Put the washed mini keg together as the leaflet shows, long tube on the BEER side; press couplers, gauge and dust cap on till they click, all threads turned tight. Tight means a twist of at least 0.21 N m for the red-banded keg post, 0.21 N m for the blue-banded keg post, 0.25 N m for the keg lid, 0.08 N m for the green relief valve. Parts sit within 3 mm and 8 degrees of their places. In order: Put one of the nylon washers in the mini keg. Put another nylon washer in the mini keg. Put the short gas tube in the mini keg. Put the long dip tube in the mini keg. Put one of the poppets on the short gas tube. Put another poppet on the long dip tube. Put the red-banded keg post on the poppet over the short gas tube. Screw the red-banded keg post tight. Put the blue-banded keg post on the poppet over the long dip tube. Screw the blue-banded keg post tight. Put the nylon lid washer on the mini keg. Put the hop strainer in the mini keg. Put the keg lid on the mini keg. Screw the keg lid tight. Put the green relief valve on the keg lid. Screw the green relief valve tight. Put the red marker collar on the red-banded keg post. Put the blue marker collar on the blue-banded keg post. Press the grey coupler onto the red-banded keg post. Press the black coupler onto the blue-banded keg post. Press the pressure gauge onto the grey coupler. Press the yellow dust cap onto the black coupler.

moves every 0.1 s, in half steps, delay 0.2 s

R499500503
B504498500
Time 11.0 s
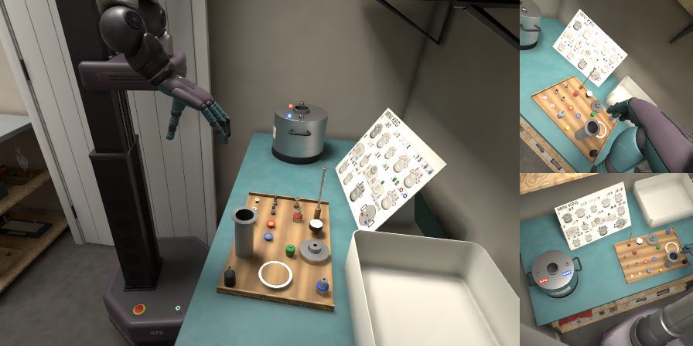C531 R468567407500600500600500508096t515488623i521606624m504606625r487607622l472604602e417446448

B512494500
B519490500
B517491500
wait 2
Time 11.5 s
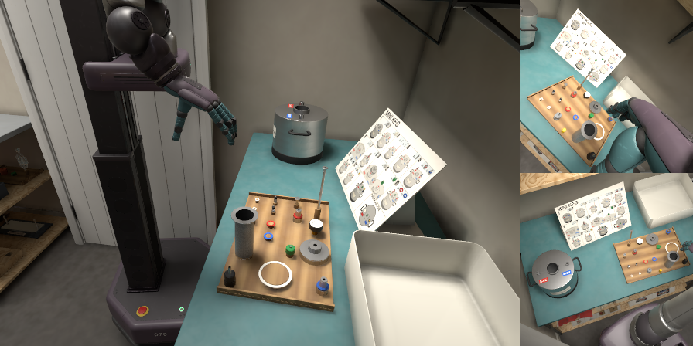C531 R473567405500600500600500508096t515488623i521606624m504606625r487607622l472604602e421446446

hold
R495496503
hold
hold
hold
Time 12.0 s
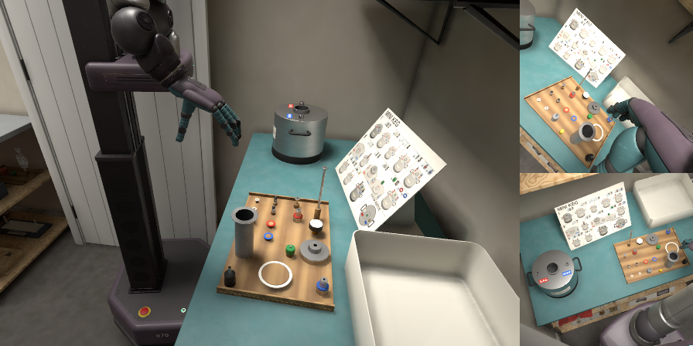C531 R474567404500600500600500508096t515488623i521606624m504606625r487607622l472604602e424446446

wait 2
R499502503
R499510503e500510500
R499522503e500524500
R501538502e500540500
R501552502e501552497
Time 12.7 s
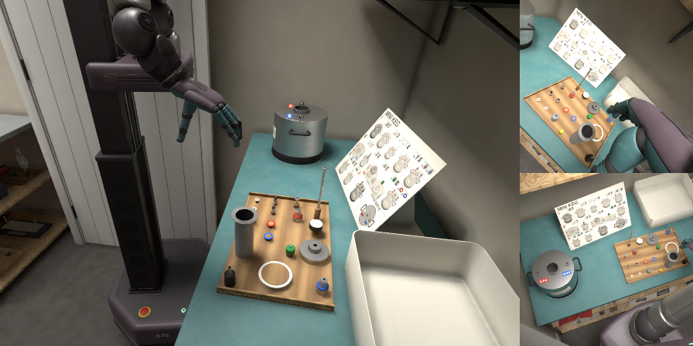C531 R474568404500600500600500508096t515488623i521606624m504606625r487607622l472604602e424446445

R500566500e500562491
R498568501e500564491
R498564501e499562494
R499558503e499558498
R499554503e499556503
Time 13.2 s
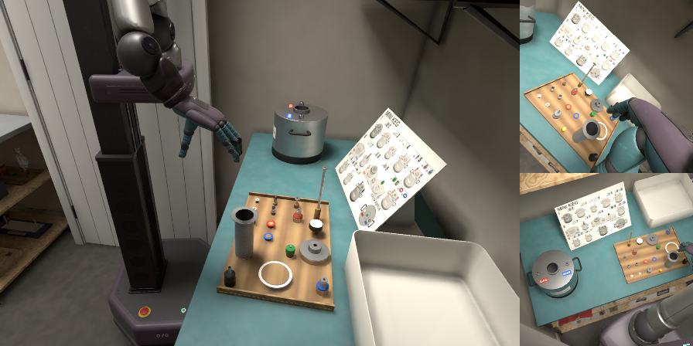C531 R474578404500600500600500508096t515488623i521606624m504606625r487607622l472604602e424456444

R499556503e500558500
R499554503e499556503
R501556502e500558500
R501556502e500558500
R501556502e500558500
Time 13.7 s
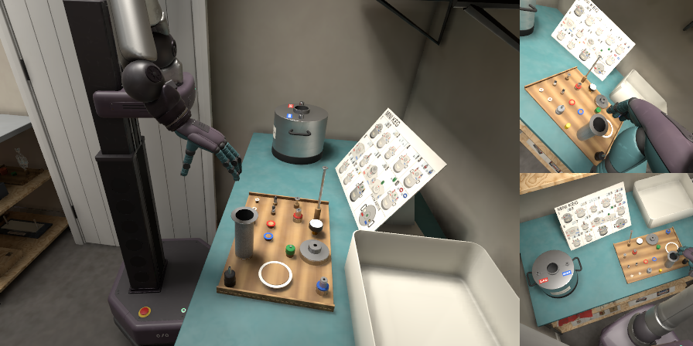C531 R474590404500600500600500508096t515488623i521606624m504606625r487607622l472604602e424467444

R498556501e500556500
R498554501e500556500
R498554501e500556500
R501550502e500554504
R501540502e501546511
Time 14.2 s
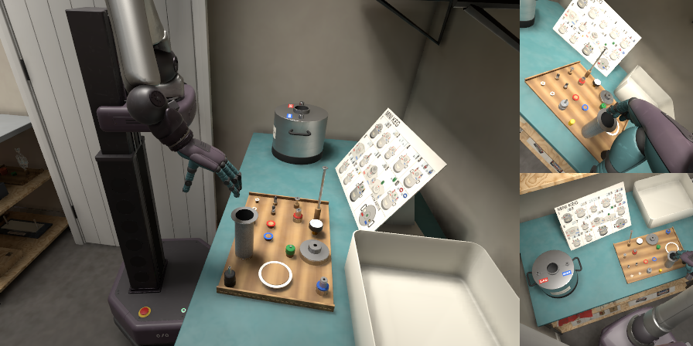C531 R474601404500600500600500508096t515488623i521606624m504606625r487607622l472604602e424479444

R501524502e503530510
hold
hold
hold
hold
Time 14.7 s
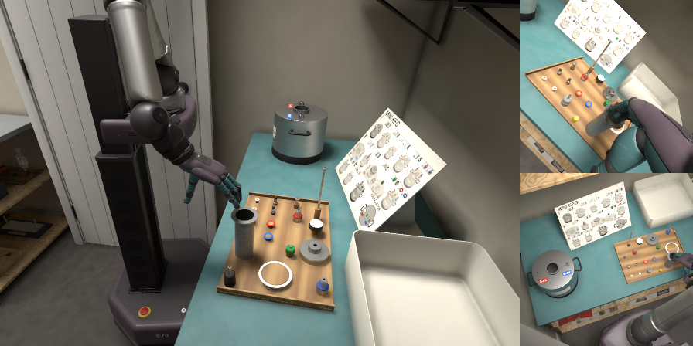C531 R474609404500600500600500508096t515488623i521606624m504606625r487607622l472604602e424487446

Rm500497500
Ri498500500m500480498r500487501l500497502
Ri496500500m501453483r500460494l502476507
Ri495500500m502444459r502439468l506444494
Rm502461454r503449451l507439465
Ri498500500m501484467r502476453l504462454
Rr501495474l501490464
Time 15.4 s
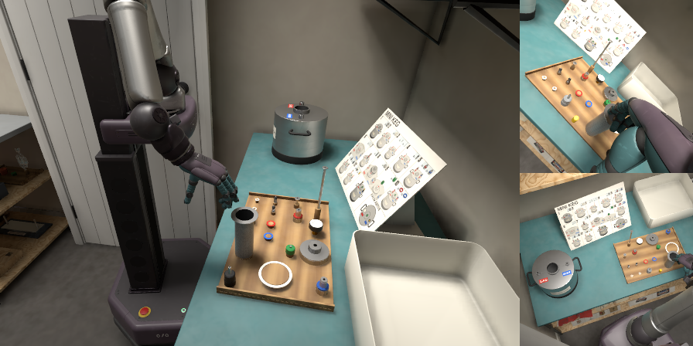C531 R474609404500600500600500508079t515488623i517606624m505559608r487564614l474576609e424487446

Rl500501488
Rt500502501i500498501r500500497l501501495
R505496515500494500500t500512501i500489501
R517494534501488497500
R532502560500478496500t500513501i499487498
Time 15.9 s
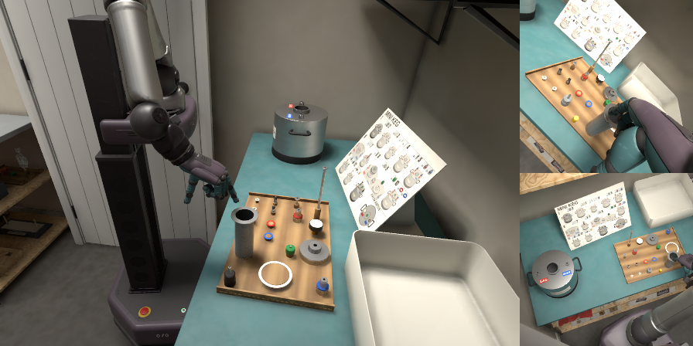C531 R474609404500600500600500508071t515488623i516605624m506543575r490540567l478539562e424487446

R546518584500472496500i499487488
R554536601502466495500t500503498i501486483
R557548608502462495500t500506493i501489486
R557554608501462493500t500510485i501490493
R556558606501462493500t500511483i501490498
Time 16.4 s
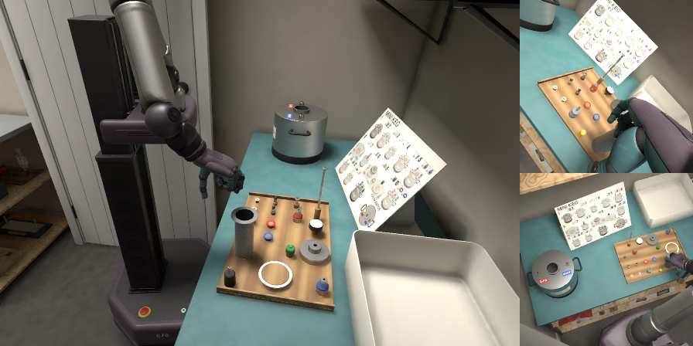C531 R480611415502600501598498522044t515503625i515581615m506543575r490540566l479539560e425487446

R556562604504462494500t500510488i501490500
R555566602504462494500t501510495i501495500
R555570602504460494500t502510498i501496500
R554572601504462494500t501503499i501496498m500501499l500500499
R550574593504462494500t500496500i500499500m500501500
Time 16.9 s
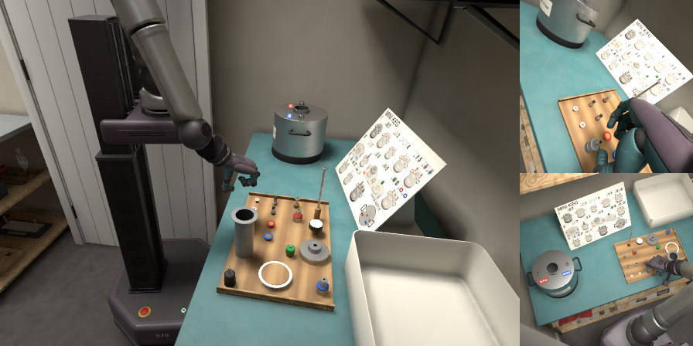C531 R492622436506600503588493547021t516519607i517567608m506543575r490540566l479539560e430495436

R546576584504464494500t500502500
R534570566502472495500i499500501
R521560543503480496500
R509542522t501504500
Rt500506498i501493497m500500499r500500499
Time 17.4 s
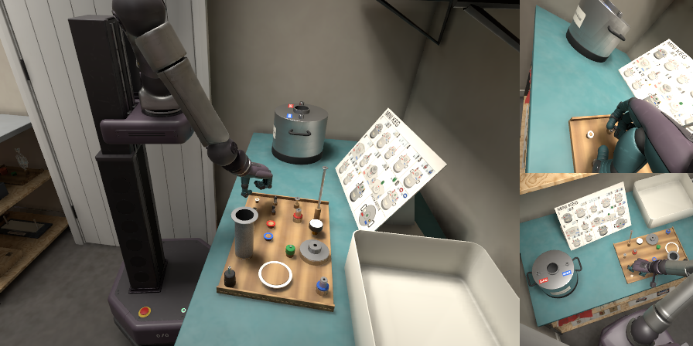C531 R502637454508599508573489567015t517524607i518566608m506544574r490540566l479539559e440511424

R500510504500498500500t500499500i500500499
Rt500499500i500501500m501500500r500500501
R498500501t500499501m500500501r500500501
Rm500500501
hold
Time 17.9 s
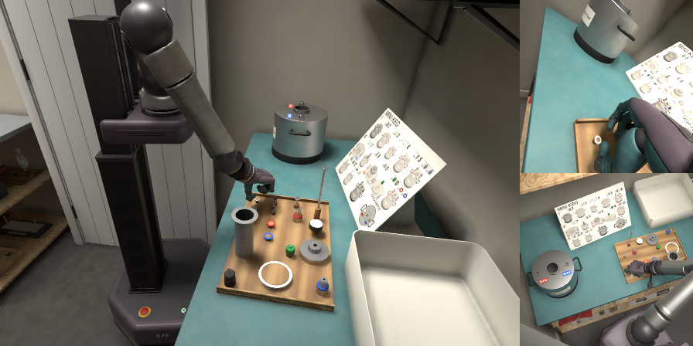C531 R503643457508599509570488571011t517528606i518564607m506544573r490540565l478539559e443517421

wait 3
R499498503
hold
hold
R498498501
hold
hold
R499512503e505512496
R497524504e505524488
R497532504e505532484
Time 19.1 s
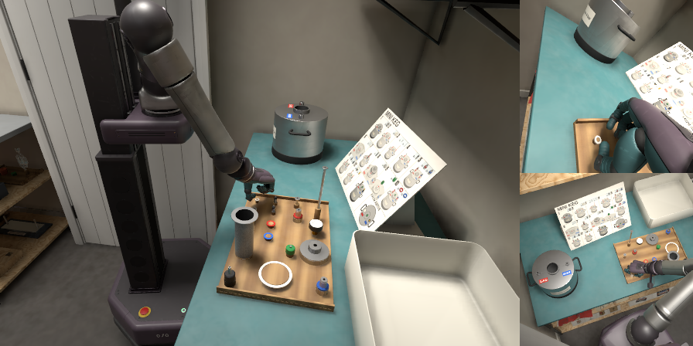C531 R503643457508599509570488571011t517529606i518565608m506544574r490540566l478539559e443516421

R499530503e504530485
R498520501e502522490
Re500512496
hold
Rt500505500i500495500
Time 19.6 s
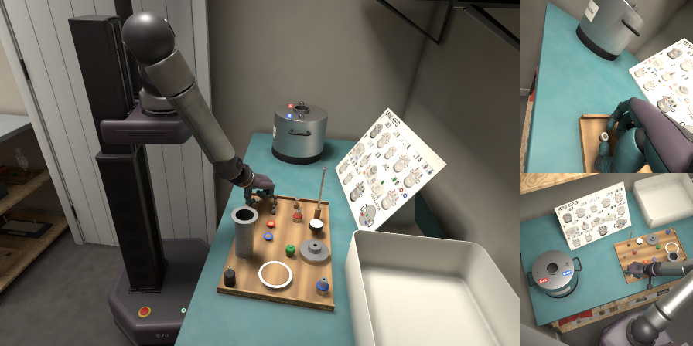C531 R503648457508599509570488571011t517529606i518565608m506544574r490540566l478539559e444521419

hold
hold
Rt500502500i501495500
Ri501495500
Rt500502500i501495500
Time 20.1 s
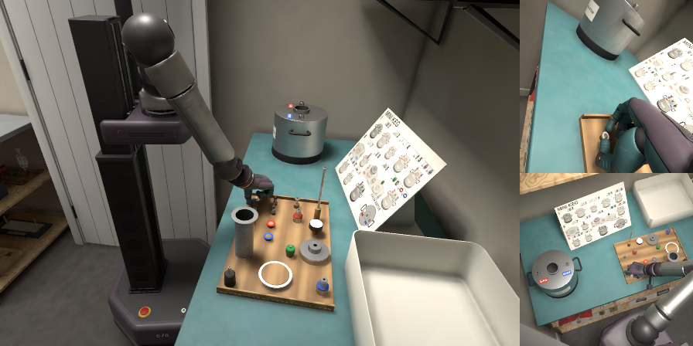C531 R503648457508599509570488571004t517533606i518561608m506544574r490540566l478539559e444522419

Rt500499499i500499499
Rt500501498i500497498m500500499r500500499
Rt500502498m500500497r500500497l501500497
Rt501504499i501495498
Rt501504499m500500497r500500497
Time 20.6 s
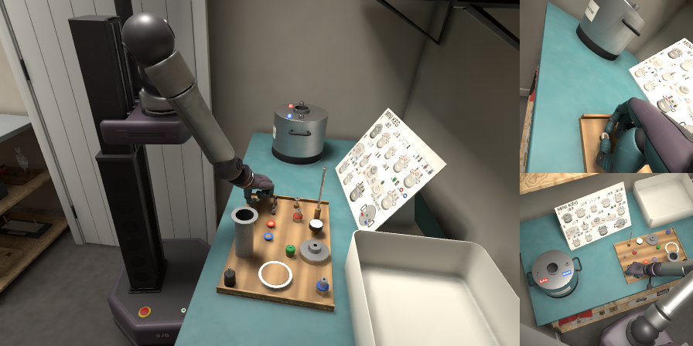C531 R503648457508599509570488571002t517533606i518558608m506544574r490540566l479539559e444522419

Rm500500497r500500497l501501497
Rm500500497
Rm500500497r500500497
Rm500500497r500501497l500500498
Rt500502499i500497499m500500499r500500499l500500499
Rt500499500i500499500m500500502r500500501l500500501
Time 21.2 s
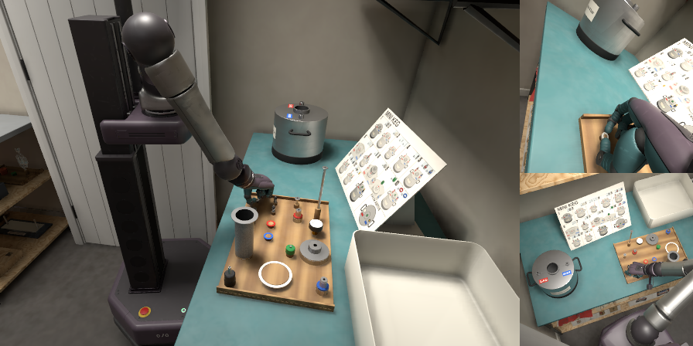C531 R503648457508599509570488571002t518534606i519558608m506544568r490540560l479540554e444522419

Rt500498500i500502500
Rt500496501i500504500
Rt500498500r500500501
Ri499504500m500500502r500500502l500500502
Rm500500503r500500503
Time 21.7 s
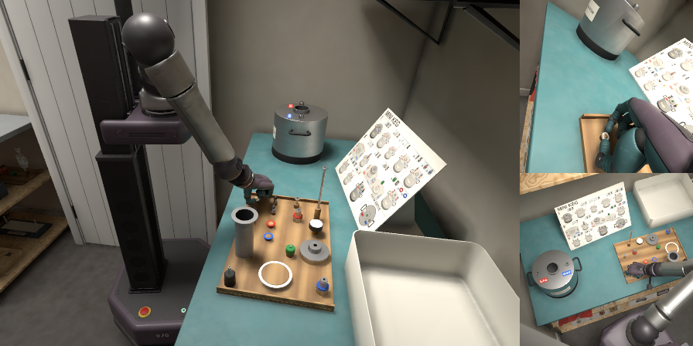C531 R503648457508599509570488571006t517531607i519560608m506544569r490540561l479540555e444522419

Ri499501499m500500504r500501503l500500503
R501500502m500500502r500500502
R501502502m500500502r500500502l500500502
R504504503t500505500i501495500r500500502l500499502
hold
R501500502m500500501
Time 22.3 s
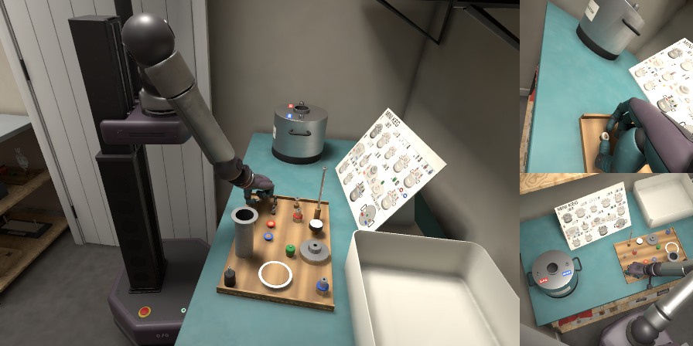C531 R503648457508599509570488571007t517531606i518563608m506543573r490540564l478540558e444522419

Rt500498500i500495500
Rt500499499i500499499
Rt500502498i500497498m500500498r500500498l501501498
Rt501505498i501497498m500500497r500500497
Rt501504499m500500497l501501497
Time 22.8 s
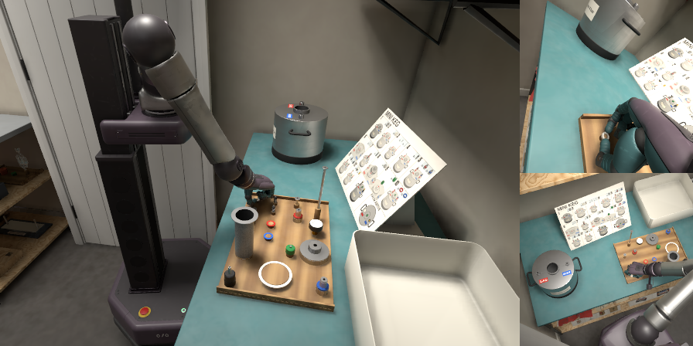C531 R503649457508599509570488571003t517532606i518558608m506543574r490540566l478539559e444522418

Rt501504499m500500497r500500497
Ri500496498m500500497r500500497l500500498
Rt500505498m500500497l500500498
Rm500500497r500500497l500500498
hold
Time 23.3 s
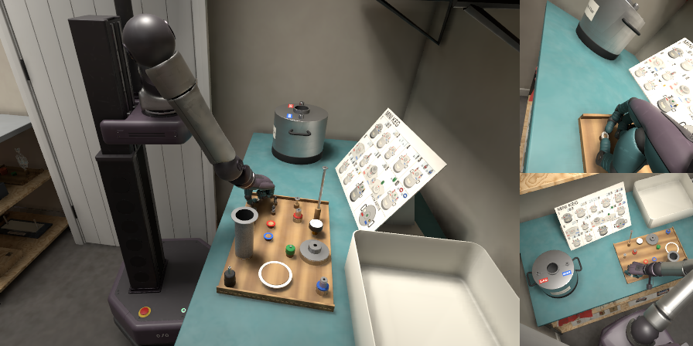C531 R503648457508599509570488571002t518534606i519558607m506543570r490540562l479540556e444522418

Rm500500497r500500497l500501498
R498498501
R498488501m500500497r499501498l500501498
R499474503
R501452506499498498500
R503434512m500501499r500501499l500501499
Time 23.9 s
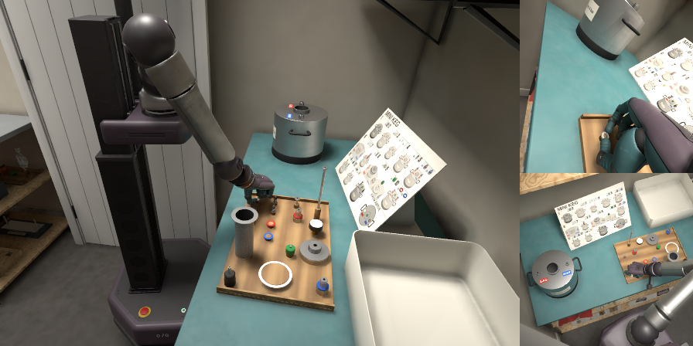C531 R503648457508599509570488571002t517534606i518558607m507543564r490541557l478541552e444522419

R510412529500496500500
R517398549500494500500e512404570
R527394574500492500500r500502499
R533398591500492500500
R537410602500492500500
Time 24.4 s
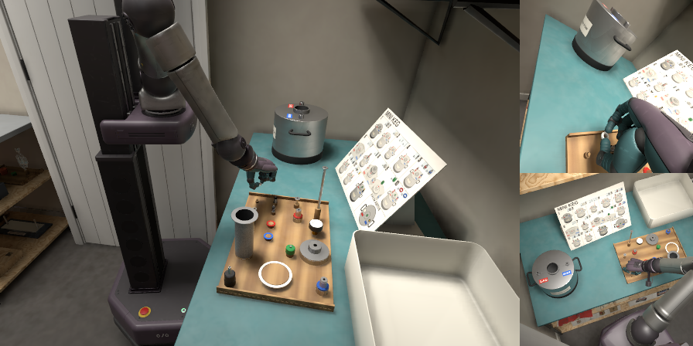C531 R505633462508599509568488572002t517534606i518558607m506544563r490542556l478542551e444509426

R541418611500492500500
R544428617502492499500
R544434621502492499500
R545440623502492499500
R546444625500492500500e537466571
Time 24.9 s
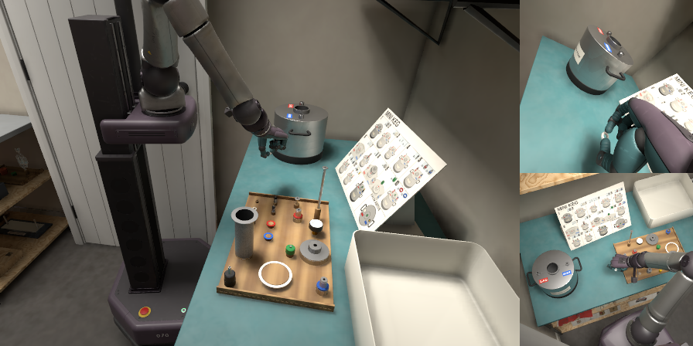C531 R513616483508599509564488576002t517534606i518558607m506544563r490543556l478542551e448494441

R546448626500492500500e541472574
R547452628e542476573
R548456630502494499500e543484570
R548460630502494499500
R548464630502492499500
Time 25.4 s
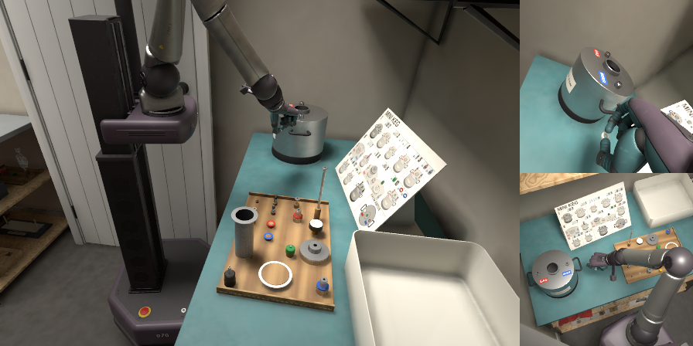C531 R523605508507599509560489579002t517534606i518558607m506544563r490543556l478542551e455488455

R548464630499492498500
R549468632499492498500
R549470632501492497500
R550474634502492499500
R549476632502492499500
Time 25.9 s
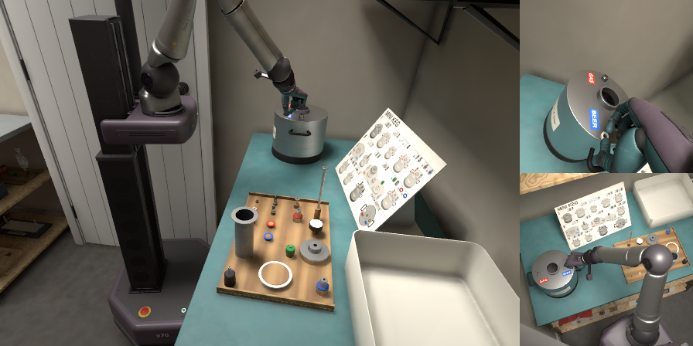C531 R533599534507599509556488582002t517534606i518558607m506544563r490543556l478542551e464486471

R550480634
R549484632499494498500
R546492626499494498500
R541502616499494498500
R531514587502494499500
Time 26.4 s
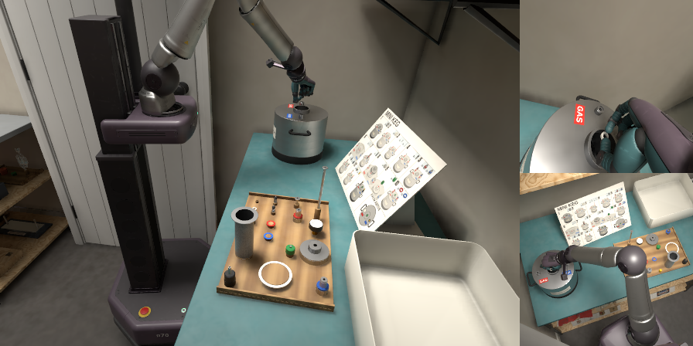C531 R543595560506599510552488585002t517534606i518558607m506544563r490543556l478542551e473488490

R520526555
R510522524
hold
hold
R497500499
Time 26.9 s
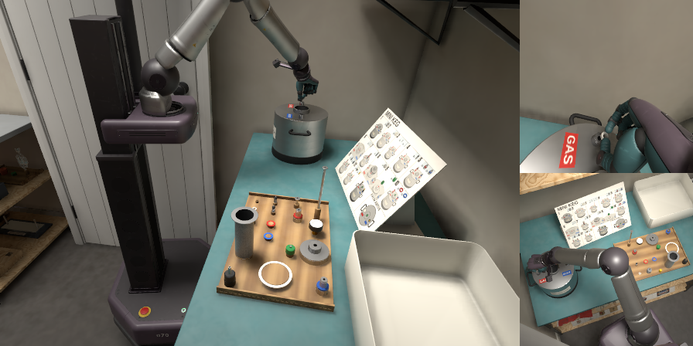C531 R548598575506599511549488586002t517534606i518558607m506544563r490543556l478542551e481494501

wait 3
R496498497
R496498495
hold
hold
R498498496
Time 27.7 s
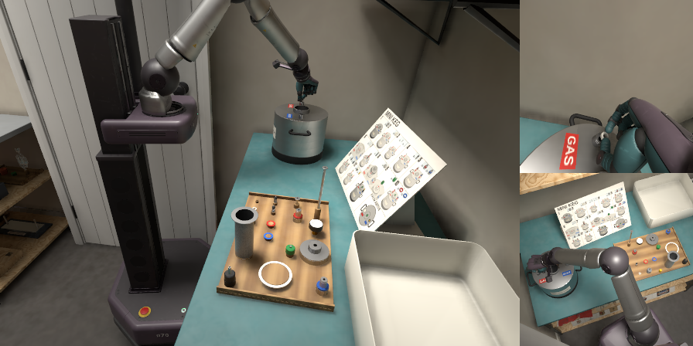C531 R548599575506599511549488586002t517534606i518558607m506544563r490543556l478542551e481494501

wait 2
R500500500497500504500
R503504501493500508500e492500544
R504508503492500511500
R503510501493500508500
R502510499
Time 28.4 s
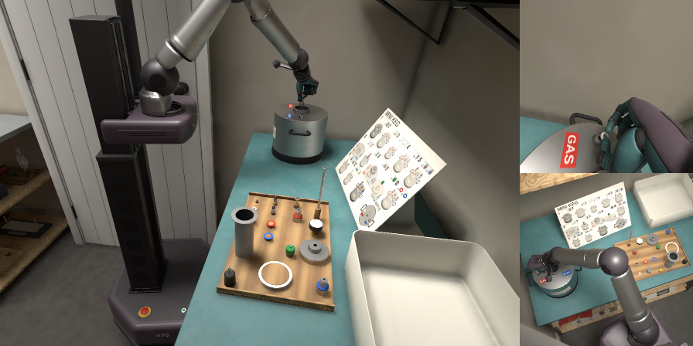C531 R548599575504599510549489587002t517534606i518558607m506544563r490543556l478542551e481494503

hold
R498504496
R498504496
hold
hold
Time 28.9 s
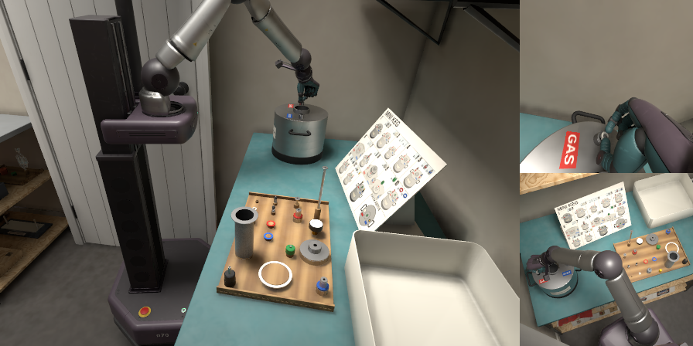C531 R549601575501600506549494587002t517534606i518558607m506544563r490543556l478542551e481495508

Rt501504498i501497499
Rt500501499i500499500
Rt500499500i500501500
Rt500496501i500503500
Rt500495501i500505500
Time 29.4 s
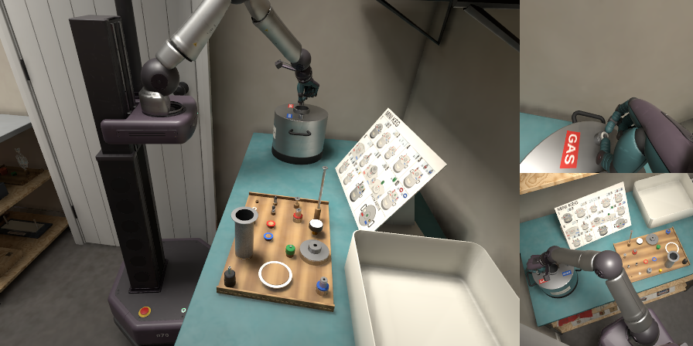C531 R549601575501600506549494587002t518534606i519558607m506544563r490543556l478542551e481495508

hold
Ri499502500
hold
Rt500498500i500501500m500500501
Rt500500499i500501500m500499505r500499502l500500503
Rt500501500m500498507r500498506l501498505
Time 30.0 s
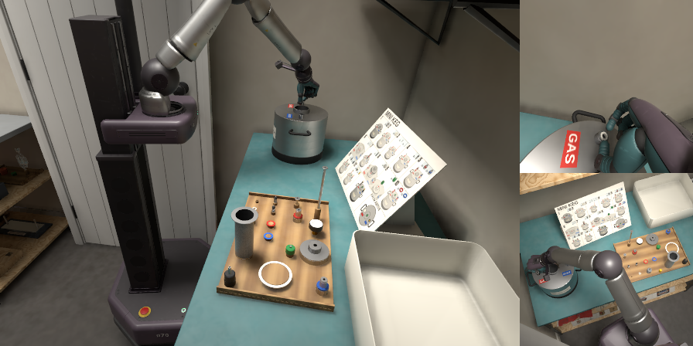C531 R549601575501600506549494587009t517529607i518563607m506544563r490543556l478542551e481495508

Rm500499507r500498504l501497506
Rm500500506r500498506l500499503
Rr500499505l500500502
Rm500501503l500500502
R496488493t500499500i500501501
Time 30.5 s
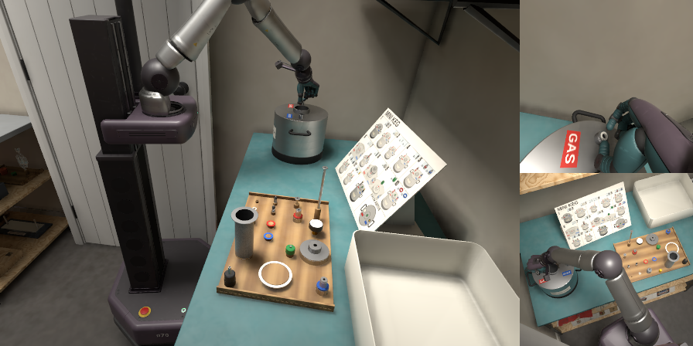C531 R549601575501600506549494587009t518530607i518564607m506543571r490541561l479540557e481495508

R491468482500502500500r500500501
R483456457i500501500r500500501l500500501
R469462419501506497500
R456478388501506497500l501499501
R450498366502508499500e459464411
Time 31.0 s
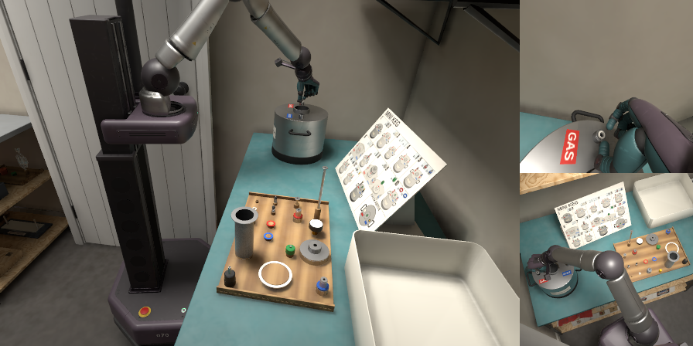C531 R548598573501600506550494586010t517529607i518565608m507544574r490540566l478540559e479493506

R447510361502506499500e462472409
R447520359502506499500
R445526360500506500500
R445530360500508500500
R445534360500508500500
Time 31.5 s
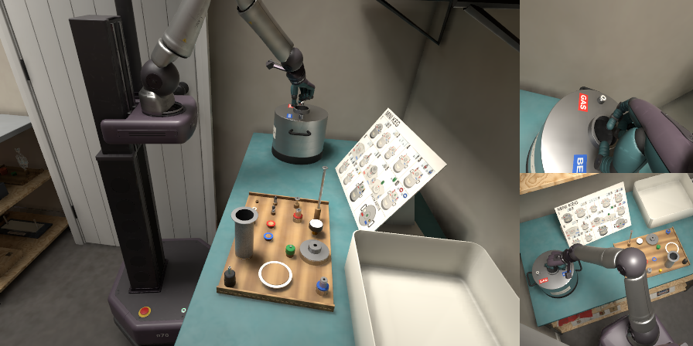C531 R539597549503600507554492584010t517529607i518565608m506544574r490540566l479539560e471486489

R446536362502508499500
R447538361502508499500
R447540364502508499500
R447542364e466516421
R447546365501506497500e468518425
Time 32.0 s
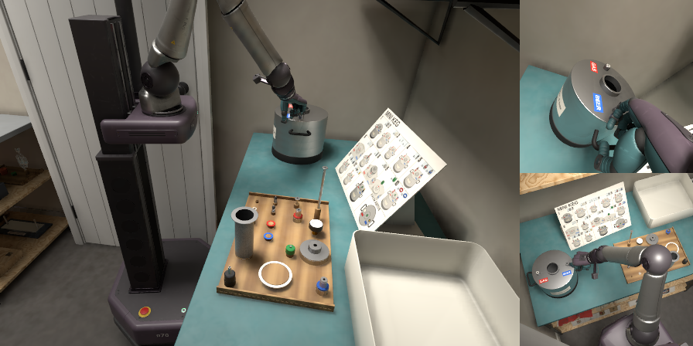C531 R529604521504600508558491581010t517529607i518565608m506544574r490540566l479539560e464486470

R447546365501506497500e467520429
R447550365501508497500e469524428
R448550367500508500500e467528429
R447552368500508500500e470532430
R449554369500508500500e471536432
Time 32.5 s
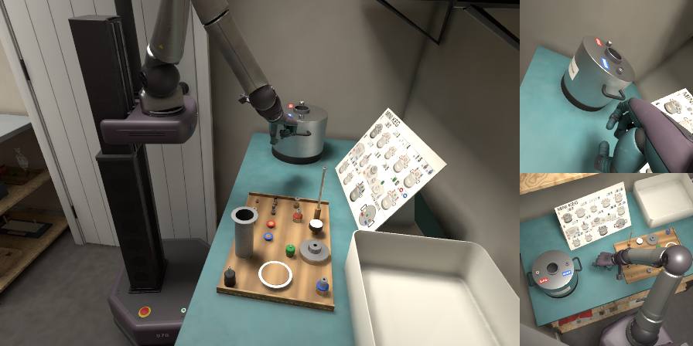C531 R520613494506599508562490578010t517529607i518565608m506544574r490540566l479539560e457490454

R449558369499508498500e474540433
R450562371501508497500
R449566373
R452570379500508500500
R456578388500508500500
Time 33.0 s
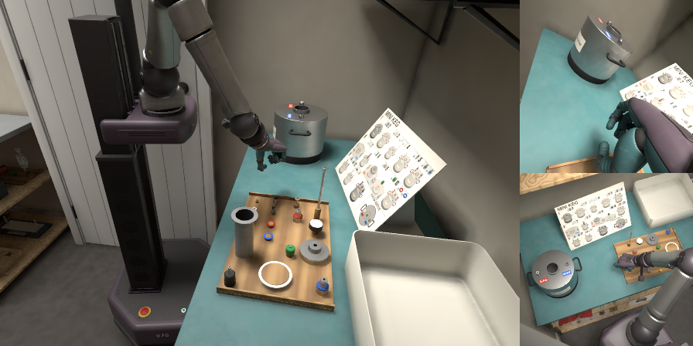C531 R510624468507599509566489574010t517529607i518565608m506544574r490540566l479539560e451497440

R464578408
R474572437499504498500
R485556465
R493534486
hold
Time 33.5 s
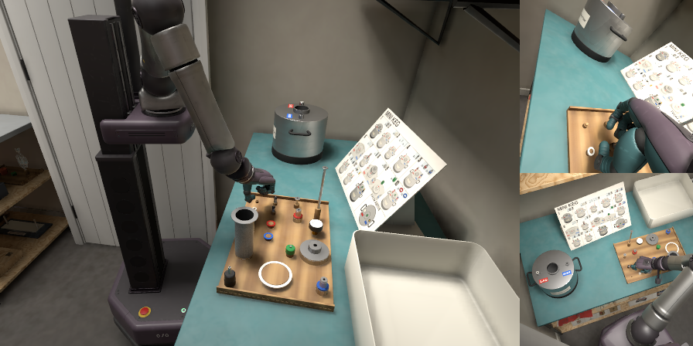C531 R502639447508599509569488571010t517529607i518565608m506544574r490540566l479539560e448510427

hold
hold
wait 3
R500498504
hold
hold
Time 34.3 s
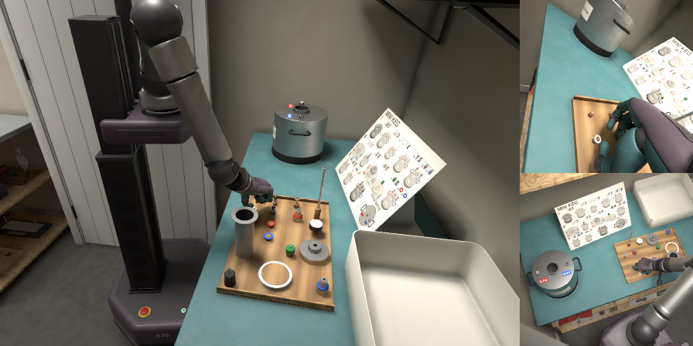C531 R501643444509599508569488571010t517529607i518565608m506544574r490540566l479539560e447514424

hold
R499512503
R497526504
R497532504
R499530503
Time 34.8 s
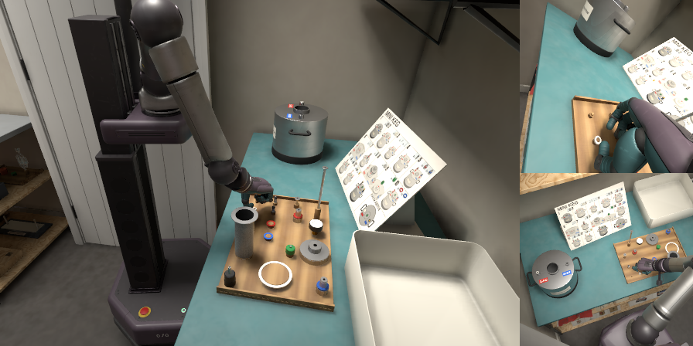C531 R502644445509599508569488571010t517529607i518565608m506544574r490540566l479539560e448514424

R499520503
hold
hold
Rt500505500i500495500
hold
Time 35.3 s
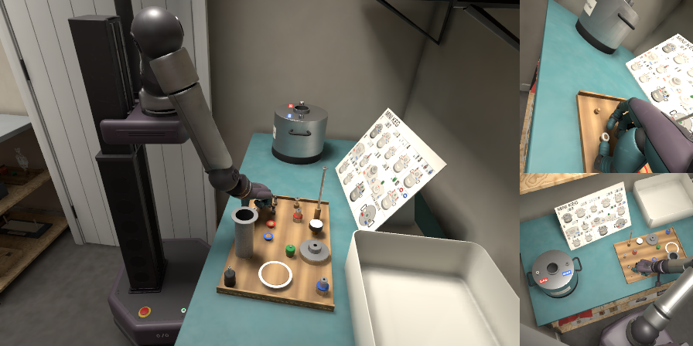C531 R501649445509599508569488571010t517529607i518565608m506544574r490540566l479539560e448519421

Ri500495500
Rt500498500i501495500
Ri501495500
Ri501495500
Rt500502499i500500499
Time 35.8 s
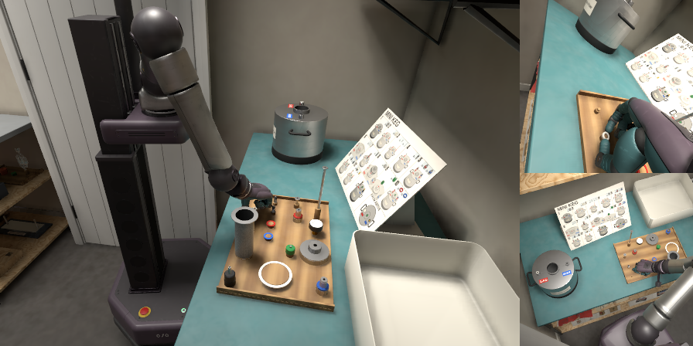C531 R501649445509599508569488571005t517532607i518558608m507544574r490540566l479539560e448519421

Rt501505498i500499498m500500497r500500497l500500498
Rt501506498i500498498
Ri501496498m500500497r500500497l501500497
Rt500504499m500500497r500500497l501501497
Ri501495499m500500497r500500497
